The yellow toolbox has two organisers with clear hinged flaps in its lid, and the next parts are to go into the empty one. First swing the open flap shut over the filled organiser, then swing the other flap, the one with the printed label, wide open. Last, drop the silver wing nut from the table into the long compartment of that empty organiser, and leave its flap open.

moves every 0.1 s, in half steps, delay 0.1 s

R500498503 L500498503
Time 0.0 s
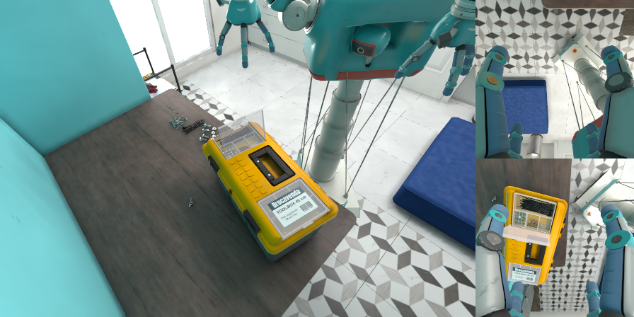C550 R500578413499600500600501497126t500427623i572500623m500572623r428500623e489525485 L608584380500600500400500503126t500573623i573500623m500427623r427500623e675548399

R501500496499496501500e493506493 L509498503
R502504486497490506500e484516485 L523498505
R505508474493484510500e478520477 L538496506e541494500
R505510469492480512500e481518474 L550498508e554484507
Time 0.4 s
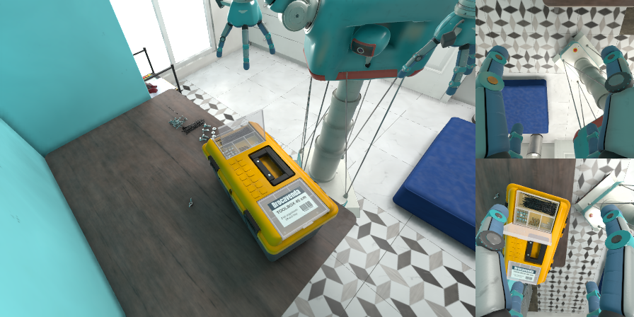C550 R500580409494600497600506506126t500427623i572500623m500572623r428500623e486528482 L613584380499600499400499503126t500573623i573500623m500427623r427500623e680548399

R506510464491476513500e493508472 L556498511e560484509
R506512459491472516500e506496473 L558498514
R506514453489470517500 L557496512
R506516453488468519500e505498472 L557496509
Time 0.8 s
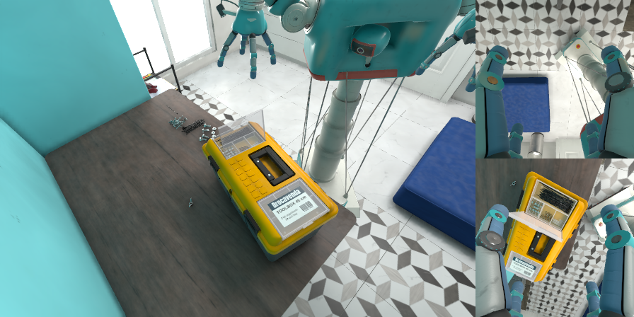C550 R501583401486598490596516523126t500427623i572500623m500572623r428500623e487527476 L624584383499600499400499503126t500573623i573500623m500427623r427500623e693546401

R506516453488468519500e501504473 L558498511
R504514455486468517500 L557498512
R506514453486468517500e508498474 L556496511
R506514453488468519500e502504472 L556496511
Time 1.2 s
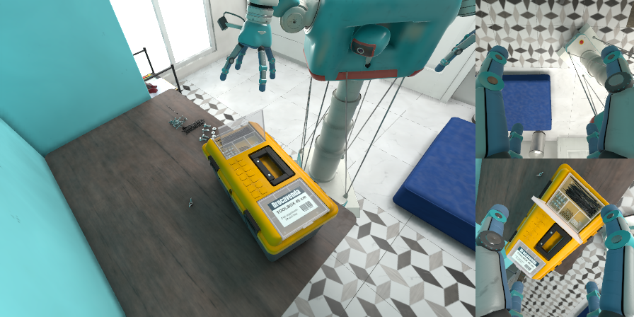C550 R502587390477594476585532543126t500427623i572500623m500572623r428500623e488527470 L636584385499600499400499503126t500573623i573500623m500427623r427500623e704547404

R504516452489470517500e505504472 L551498510
R503516453489470517500e505502474 L541498509
R504516455488468519500e499508475 L527498506
R506516453488468519500e501508476
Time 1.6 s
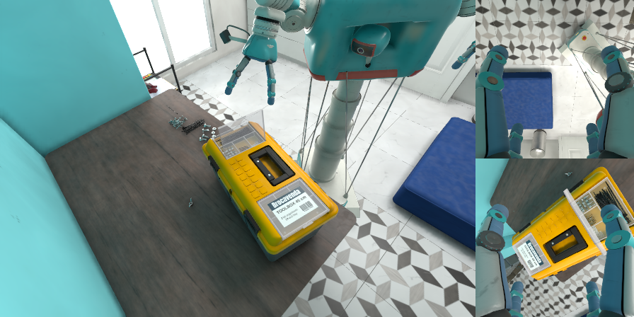C550 R503591378471588461565547560126t500427623i572500623m500572623r428500623e489528464 L645584386499600499400499503126t500573623i573500623m500427623r427500623e713547407

R503516453488468516500e501510476
R503514453489468517500e498512476 L499496501
R503514459489472517500e498512479
R503512465489476515500e499512480
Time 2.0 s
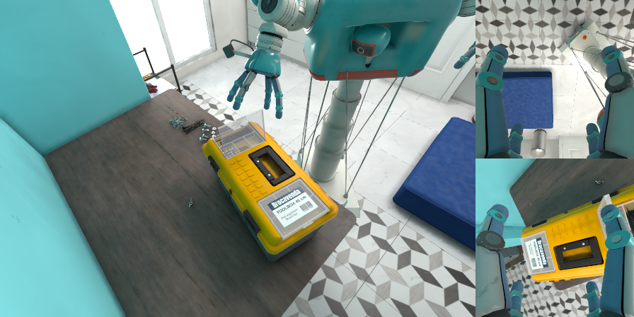C550 R504594369471581450546558567126t500427623i572500623m500572623r428500623e489531459 L645584386500600500400500503126t500573623i573500623m500427623r427500623e713547407

R503508470492480512500e494514483
R502506474493482510500e494514486
R499504483496488507500
R500502494
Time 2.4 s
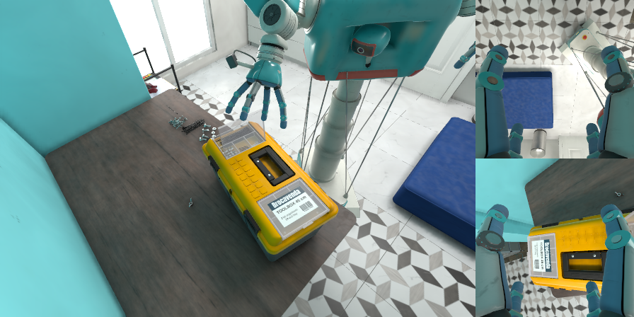C550 R505597363472577442533564570126t500427623i572500623m500572623r428500623e488533456 L645584386500600500400500503126t500573623i573500623m500427623r427500623e713547407

hold
hold
hold
hold
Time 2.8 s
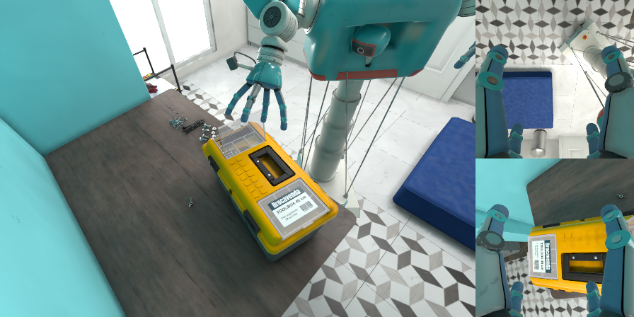C550 R505597363472577442533564569126t500427623i572500623m500572623r428500623e488533456 L645584386500600500400500503126t500573623i573500623m500427623r427500623e713547407

R500496503
R500494503 L500496503
R500494503
L500496503
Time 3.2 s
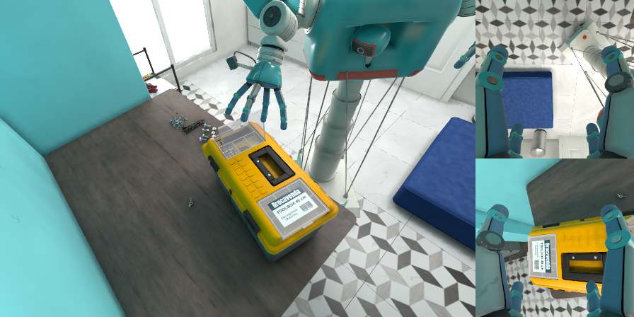C550 R505596363472577442533564569126t500427623i572500623m500572623r428500623e488533456 L645584386500600500400500503126t500573623i573500623m500427623r427500623e713547407

hold
hold
R495510509499498499500
R486524517
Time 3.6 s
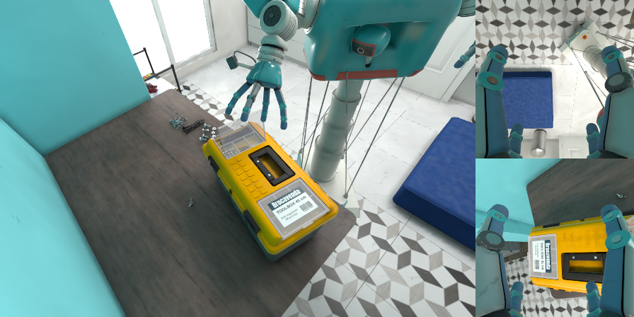C550 R504597363473577442533564569126t500427623i572500623m500572623r428500623e488533456 L645584386500600500400500503126t500573623i573500623m500427623r427500623e713547407

R477540528
R473548535
R468544546
R465532555500498500500
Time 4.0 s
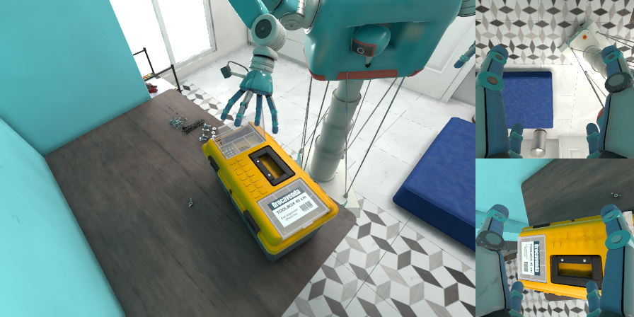C550 R498607371473576441532565569126t500427623i572500623m500572623r428500623e481539462 L645584386500600500400500503126t500573623i573500623m500427623r427500623e713547407

R464522562
R463520566
R468526563
R469536559
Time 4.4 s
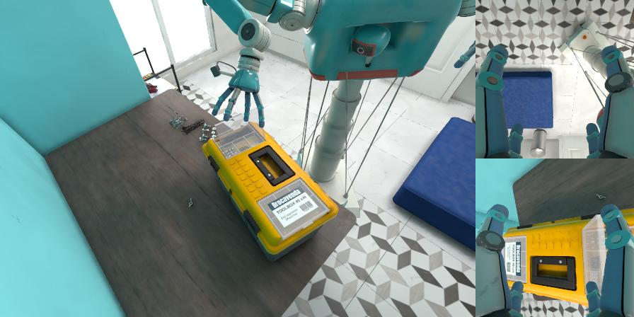C550 R491611383474576441532565569126t500427623i572500623m500572623r428500623e468556476 L645584386500600500400500503126t500573623i573500623m500427623r427500623e713547407

R472544553e472596559
R473552549
R479554540
R485556530501500499500
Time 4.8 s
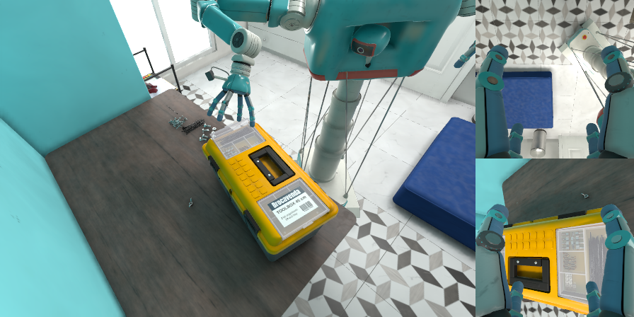C550 R485622393473576441532565569126t500427623i572500623m500572623r428500623e464575488 L645584386500600500400500503126t500573623i573500623m500427623r427500623e713547407

R489550520
R493542513e500506508
R497528509
R499520504
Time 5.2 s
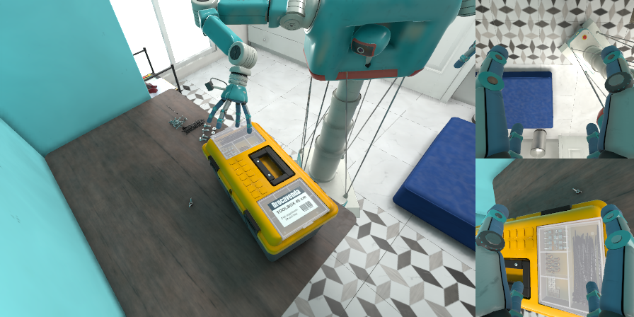C550 R483632396474576441532565569126t500427623i572500623m500572623r428500623e464578491 L645584386500600500400500503126t500573623i573500623m500427623r427500623e713547407

R500518503
R499518501
R497516500500500500500
R496514499m500505499
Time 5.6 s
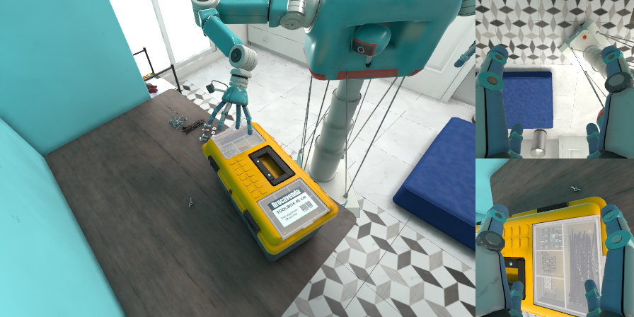C550 R484633397474577442532563571126t500427623i572500623m500568625r428500623e464577490 L646584387499600499400499503126t500573623i573500623m500427623r427500623e713547407

Rm500507498
hold
Rm500508497
Rm500509496e499534510
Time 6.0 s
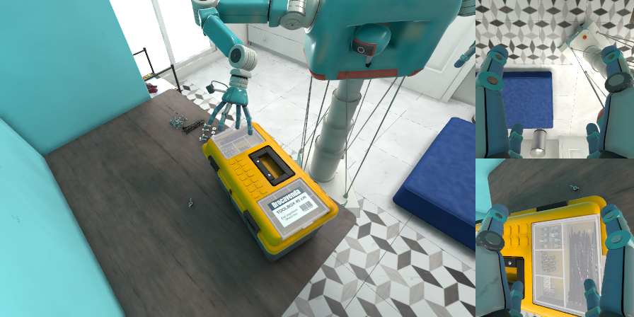C550 R484633397474578443532563571126t500427623i572500623m500568625r428500623e464577490 L646584387499600499400499503126t500573623i573500623m500427623r427500623e713547407

R496514499m500510496e500564514
Rm500511495e503582514
R499514499m500511495e506590514
Rm500512494e510590512
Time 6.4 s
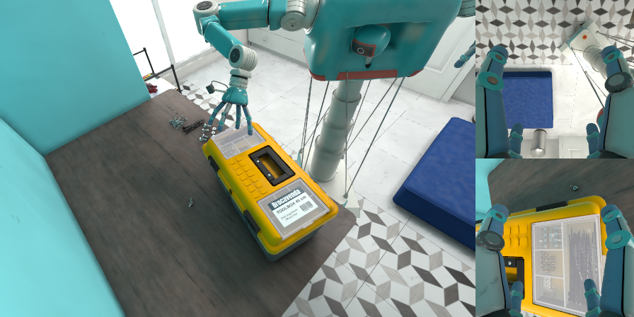C550 R483633397474578443532563571126t500427623i572500623m500569624r428500623e464589492 L645584387499600499400499503126t500573623i573500623m500427623r427500623e713547407

Rm500512495e515592514
R503506494m500513494e513568501
R505490489m500514494e504530493
R512466478
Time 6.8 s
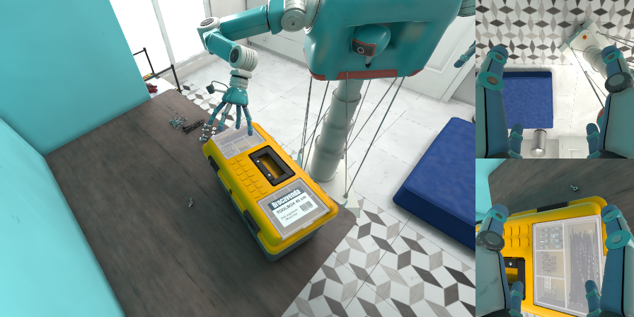C550 R483632396474578443532563571126t500427623i572500623m500575622r428500623e466600491 L645584386500600500400500503126t500573623i573500623m500427623r427500623e713547407

R522438468493502502500
R533428456492506503500m500496502
R539434446493508504500m500492504
R543440442492508506500m500491504
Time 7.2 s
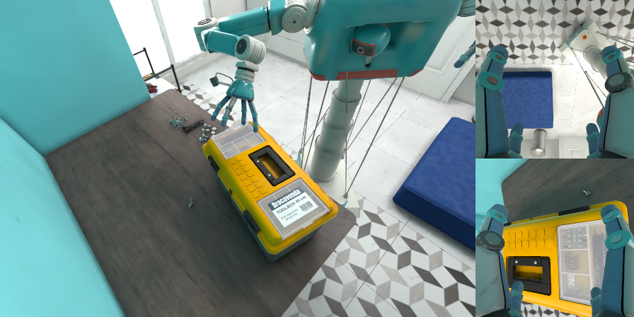C550 R489620387470574440533567566126t500427623i572500623m500578620r428500623e464593477 L645584386500600499400500503126t500573623i573500623m500427623r427500623e713547407

R545444441492510506500
R546444442490510507500
R549440436489510506500m500499501
R554438430488510507500e540492384
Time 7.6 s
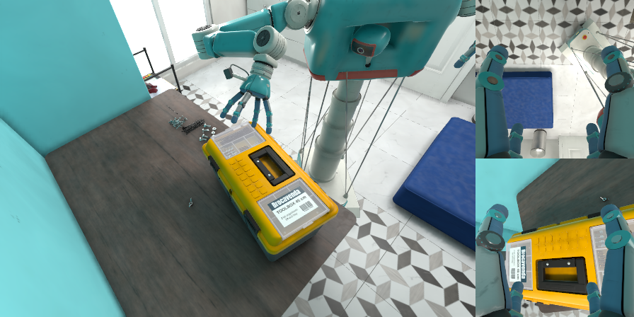C550 R500607372461568438535573558126t500427623i572500623m500573623r428500623e468593454 L645584386500600499400500503126t500573623i573500623m500427623r427500623e713547407

R557434427489512509500e543462387
R557432430489512509500e548444397
R557434430488512507500e555438406
R556434429488512507500e557434416
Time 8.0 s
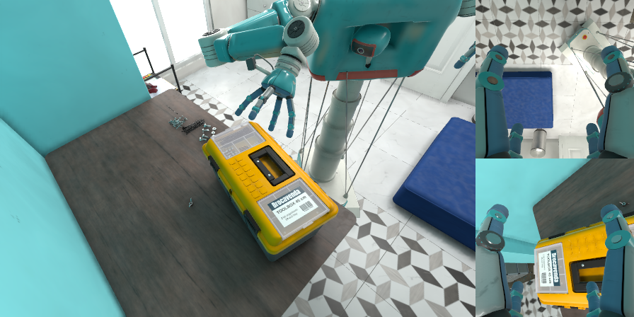C550 R510595358452561437536579550126t500427623i572500623m500573623r428500623e479583431 L645584386500600500400500503126t500573623i573500623m500427623r427500623e713547407

R554434430488512507500e563432424 Le500504500
R553436432489510509500e566434436
R550436438488510507500e568432445
R545446446488510507500e565438457
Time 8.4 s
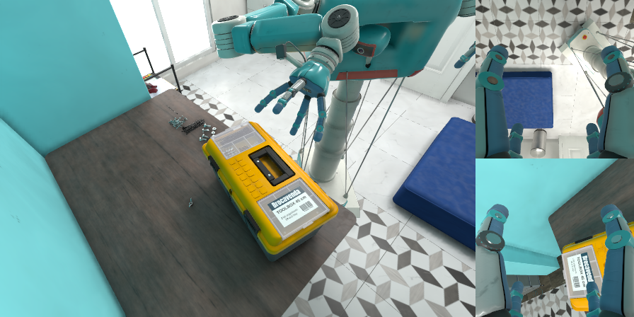C550 R522581342443552437536585539126t500427623i572500623m500573623r428500623e493568417 L645584386500600500400500503126t500573623i573500623m500427623r427500623e713547407

R537456455492508506500e557446468
R527466465493506504500e545460479
R515478481e524480489
Re508492497
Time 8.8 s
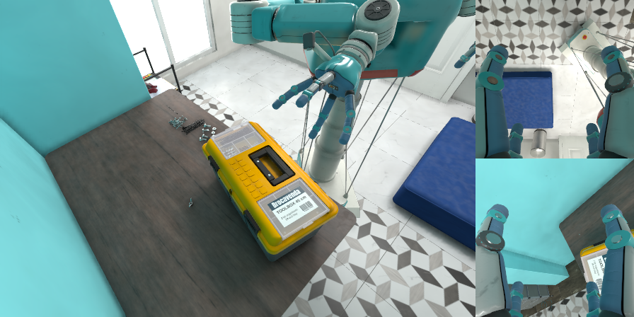C550 R527575335439548437535588534126t500427623i572500623m500573623r428500623e503560411 L645584386500600500400500503126t500573623i573500623m500427623r427500623e713547407

hold
hold
R500496503
R500502503 L500502503
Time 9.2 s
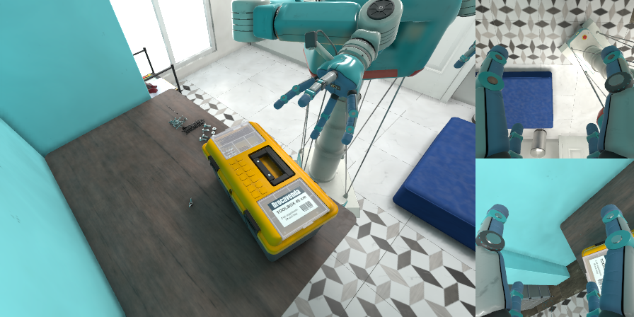C550 R527575335439548437535587534126t500427623i572500623m500573623r428500623e503559412 L645584386500600500400500503126t500573623i573500623m500427623r427500623e713547407

R500512503e500524497 L500512503e500524494
R499524501e500542494 L501524501e498544490
R500538500e500550494 L500536500e498554490
R500544500e498552496 L500544500e500556492
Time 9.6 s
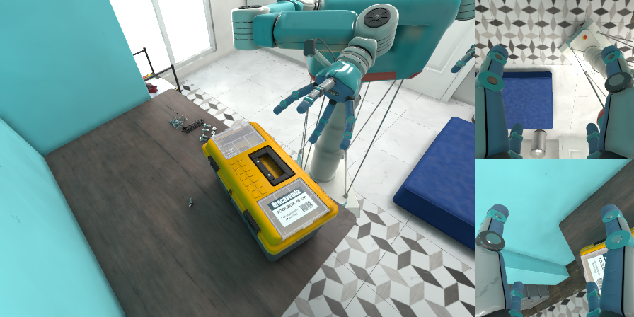C550 R527580335439548437535587534126t500427623i572500623m500573623r428500623e502566411 L645589386499600500400499503126t500573623i573500623m500427623r427500623e713555405

R500548503e498556496 L500548503e500558492
R500542503e498550496 L500542503e498554493
R501536501e500546497 L499538501e498550493
R501536501500500500500e500546497 L499538501e498548493
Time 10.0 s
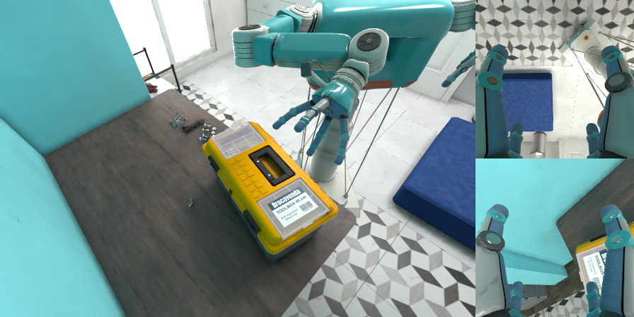C550 R527591335439548437535587534126t500427623i572500623m500573623r428500623e502577410 L645599386500600500400500503126t500573623i573500623m500427623r427500623e713566404

R500536503e498546496 L500536503e500546494
R500534503e498542496 L500534503e500544494
R500534503e500540497 L500534503e500544494
R500534503e500542497 L500534503e498544496
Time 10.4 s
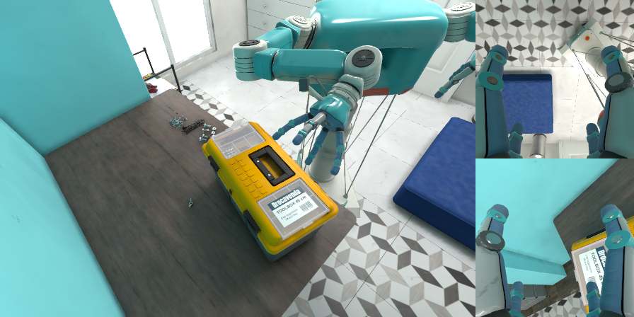C550 R527599335439549437535587534126t500427623i572500623m500573623r428500623e502586409 L645608386500600500400500503126t500573623i573500623m500427623r427500623e712576403

R500540503e498548496 L501538501e500550494
R499540501e498550496 L501540501e498552493
R500542500e498552496 L500542503e498552493
R501542501e500552494 L499542501e500554492
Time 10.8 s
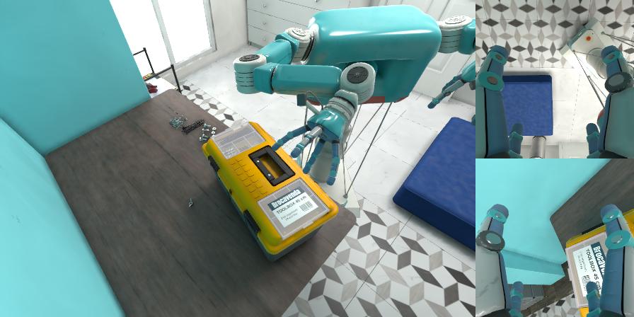C550 R527610335439549437535587534126t500427623i572500623m500573623r428500623e502597408 L645618386500600500400500503126t500573623i573500623m500427623r427500623e712587401

R500540503e498552493 L499542501e500554492
R500538503e497550494 L500540503e500550492
R500534503e498544496 L500534503e498544493
R500528503e500542494 L500528503e497544492
